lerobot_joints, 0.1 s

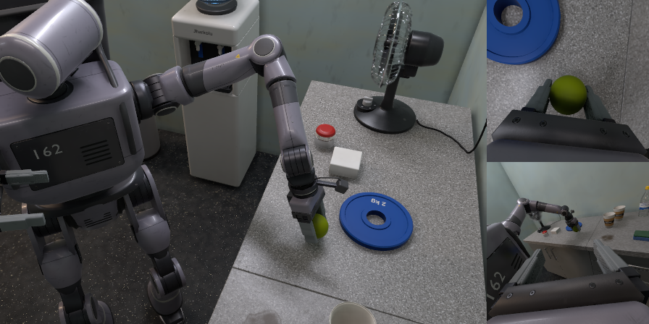R joints 34 34 -7 142 -86 66 3, 314 -75 280, 20 97 -15, 97 -22 -12, 94. L joints -39 118 17 98 -89 53 64, 470 490 49, 28 19 -94, 60 -80 2, 60. Torso joints 354. Camera 989 41 888, -66 32 -68, 44 90 0
{"right_j1.pos": 33.7, "right_j2.pos": 34.4, "right_j3.pos": -7.2, "right_j4.pos": 142.0, "right_j5.pos": -86.3, "right_j6.pos": 66.3, "right_j7.pos": 3.0, "right_grip.pos": 100, "left_j1.pos": -38.8, "left_j2.pos": 118.4, "left_j3.pos": 17.4, "left_j4.pos": 98.0, "left_j5.pos": -88.8, "left_j6.pos": 52.8, "left_j7.pos": 64.1, "left_grip.pos": 64, "t1.pos": 354.3}

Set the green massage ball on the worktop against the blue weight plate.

{"right_j1.pos": 33.9, "right_j2.pos": 34.4, "right_j3.pos": -7.3, "right_j4.pos": 142.1, "right_j5.pos": -86.4, "right_j6.pos": 66.3, "right_j7.pos": 3.1, "right_grip.pos": 100, "left_j1.pos": -24.7, "left_j2.pos": 109.3, "left_j3.pos": 10.1, "left_j4.pos": 101.3, "left_j5.pos": -92.7, "left_j6.pos": 60.4, "left_j7.pos": 61.7, "left_grip.pos": 57, "t1.pos": 354.0}
